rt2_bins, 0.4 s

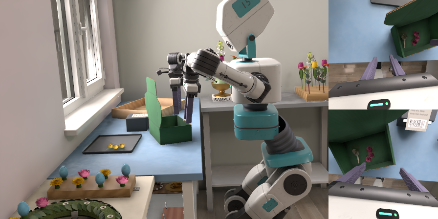R 416 -142 121, 0 0 -100, 0 -100 0, 128. L 341 131 136, 13 -10 -99, 21 -97 12, 46. Base. Camera 177 1868 543, 15 -97 -20, -99 -14 -7

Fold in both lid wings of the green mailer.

0 127 127 128 128 128 128 0 128 127 128 128 128 128 163 123 128 142
